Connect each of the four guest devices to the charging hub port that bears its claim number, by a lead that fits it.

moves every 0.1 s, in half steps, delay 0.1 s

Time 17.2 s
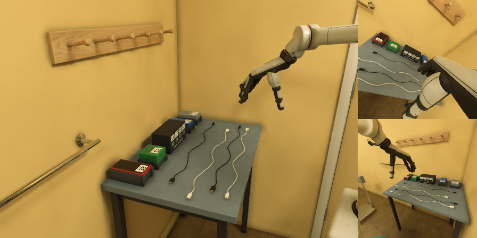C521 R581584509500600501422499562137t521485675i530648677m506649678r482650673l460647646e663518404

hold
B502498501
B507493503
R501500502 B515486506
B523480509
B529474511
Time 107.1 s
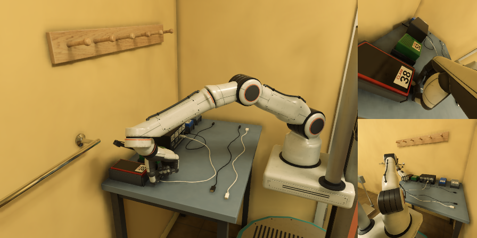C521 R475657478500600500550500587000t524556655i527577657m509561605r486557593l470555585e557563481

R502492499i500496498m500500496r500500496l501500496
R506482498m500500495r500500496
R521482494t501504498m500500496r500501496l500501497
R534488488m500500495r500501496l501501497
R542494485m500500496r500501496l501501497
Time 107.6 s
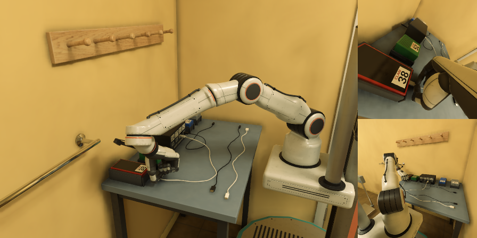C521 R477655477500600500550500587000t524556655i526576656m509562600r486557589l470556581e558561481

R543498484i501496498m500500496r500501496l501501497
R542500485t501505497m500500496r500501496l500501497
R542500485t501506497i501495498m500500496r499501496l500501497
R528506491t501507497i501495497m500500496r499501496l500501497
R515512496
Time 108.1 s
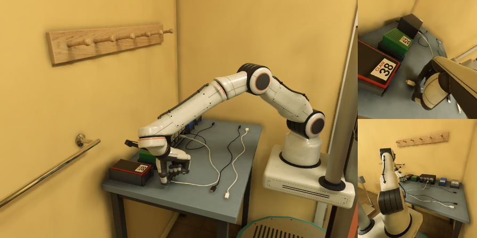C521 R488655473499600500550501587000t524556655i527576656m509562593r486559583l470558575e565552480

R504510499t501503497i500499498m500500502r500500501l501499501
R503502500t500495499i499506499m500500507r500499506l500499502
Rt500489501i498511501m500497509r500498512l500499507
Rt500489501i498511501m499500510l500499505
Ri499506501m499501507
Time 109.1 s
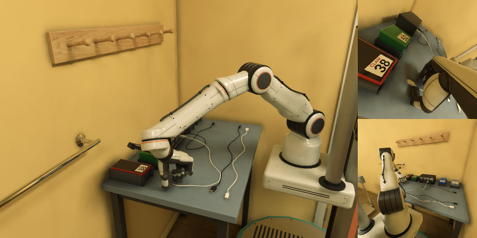C521 R489656472500600500550500587008t524546655i525588657m509561605r486557594l469556582e565552479

R498458504500490500500l500499502
R495450507500484500500
R495454507500482500500l501499501
R496468508500484500500
R498484504
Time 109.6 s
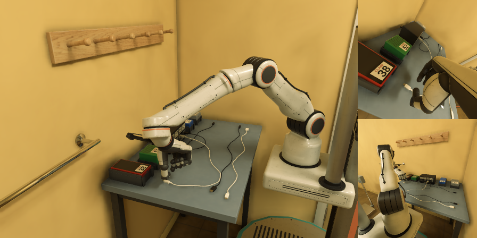C521 R488646473500600499539501592011t524544655i525589657m508562606r486557594l470555584e569547481

hold
hold
hold
R501506502
R496518501501498502500
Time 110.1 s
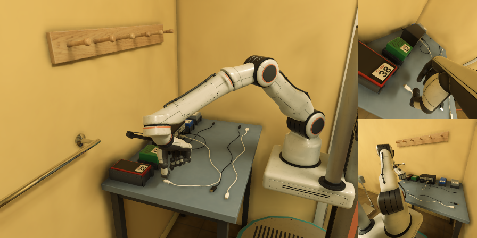C521 R487645474500600500537500593011t524544655i525589657m508562606r486557594l470555584e569546481

R490534503500496500500
R488542501500496500500
R491538502
R497528500
R501520502
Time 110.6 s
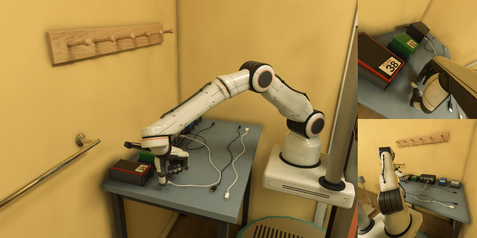C521 R485654474500600500535500594011t524544655i525589657m508562606r486557594l470555584e566551479

R503514500
R503506500
hold
hold
Rt500503500i500498501
Rt500506500i500496501
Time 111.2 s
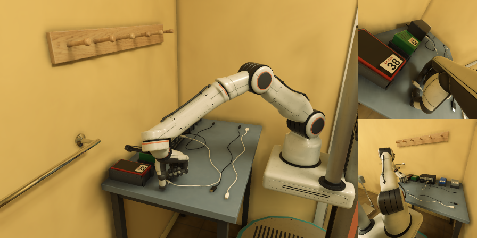C521 R485657474500600500535500593011t524544655i525589656m508562606r486557594l470555584e565552479

hold
Ri500495500
Rt500502500i500495500
Rt500502499i500495500
Rt500503500i500496501
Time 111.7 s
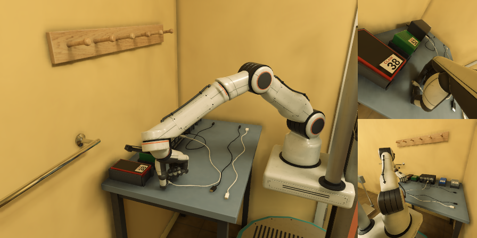C521 R485657474500600500535500594001t524550655i526583656m509562605r486557594l470555584e565552479

Rt500499499i500500501
Rt501505497i501495497m500500498r500501498l500500498
Rt502511494i502490494m500499495r500500496l500500496
Rt502515493i502486492r500500496l501501496
Ri502487494m500500495r500500496l501501496
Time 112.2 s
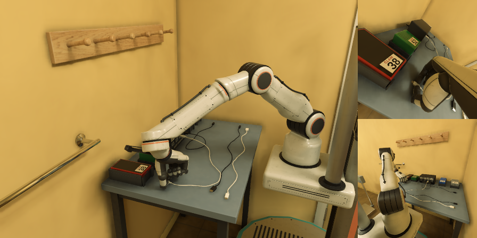C521 R485657474500600500535500594000t524551653i526581655m509561602r486557591l470556582e565552479

Rt502515494m500500495r500500496l501501496
Ri503486493r500501496
Rt502515493m500500496r500501496l500501497
Rm500500496r500501496l500501497
R501492502
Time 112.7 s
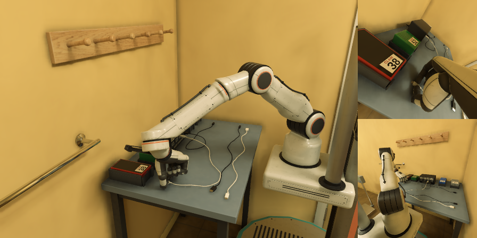C521 R485657474500600500535500594000t524552654i527580656m509561595r486558585l470557576e565552479

R500482503m500501496r499501496l500501497
R492466503500502500500
R484456502
R471462502500504500500m500502498r500502499l500501499
R462472504502504499500
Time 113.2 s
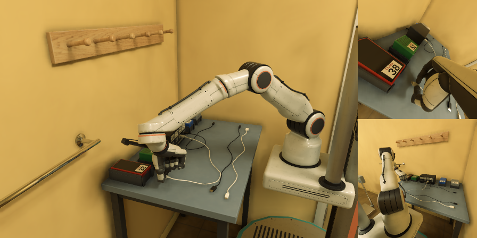C521 R482650474500600500536500593000t524552654i527580656m509562591r486558580l469559573e565552480

R462484504
R468492505503502500500t503515493r499502499
R482498504
hold
hold
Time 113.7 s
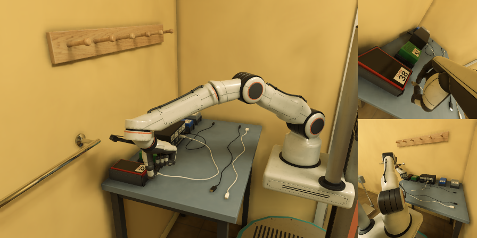C521 R474647475501600502539498592000t524552654i527580656m509564589r485561579l469560572e559561479

hold
R496496501500502500500
R488494501500506500500
R487496503
R489496506
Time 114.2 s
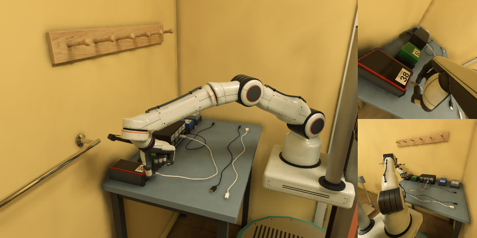C521 R472646475501600502541498591000t524552654i527580656m509564589r485561579l469560572e558563479

R492498506
R495498504498502501500
R497498502
R495498504
R495498504501502502500
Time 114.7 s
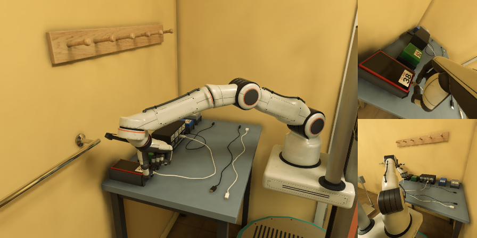C521 R470646476501600501542499591000t524552654i527580656m509564589r485561579l469560572e556566479

R495498504
R497498502500500500500
hold
hold
Rt505517491i503483489
